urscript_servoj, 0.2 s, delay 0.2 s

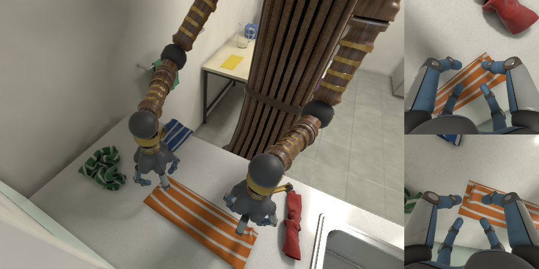R joints 27 39 -63 79 34 -97 -35, 718 -123 1010, 0 0 -100, 35 94 0, 70, tips 0 -45 179, 45 0 179, 0 44 179, -45 0 179. L joints 4 14 -9 95 2 -109 -78, 640 214 1002, 0 0 -100, -13 99 0, 70, tips 0 45 179, 45 0 179, 0 -45 179, -45 0 179. Torso joints 636. Camera 936 250 1701, -53 -40 -75, -61 79 0
servoj([0.4648, 0.6758, -1.0938, 1.3739, 0.5935, -1.6989, -0.6038]) # right
rq_move(164) # right
set_thumb([0.000, -0.045, 0.179]) # right
set_index([0.045, 0.000, 0.179]) # right
set_middle([0.000, 0.044, 0.179]) # right
set_ring([-0.045, 0.000, 0.179]) # right
servoj([0.0766, 0.2526, -0.1548, 1.6547, 0.0358, -1.8993, -1.3536]) # left
rq_move(164) # left
set_thumb([0.000, 0.045, 0.179]) # left
set_index([0.045, 0.000, 0.179]) # left
set_middle([0.000, -0.045, 0.179]) # left
set_ring([-0.045, 0.000, 0.179]) # left
set_torso([0.636])

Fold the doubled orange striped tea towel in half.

servoj([0.4506, 0.7143, -1.1109, 1.3292, 0.6269, -1.6647, -0.7569]) # right
set_middle([0.000, 0.045, 0.179]) # right
set_ring([-0.044, 0.000, 0.179]) # right
servoj([0.0274, 0.2505, -0.1224, 1.6525, 0.0264, -1.8988, -1.0413]) # left
rq_move(163) # left
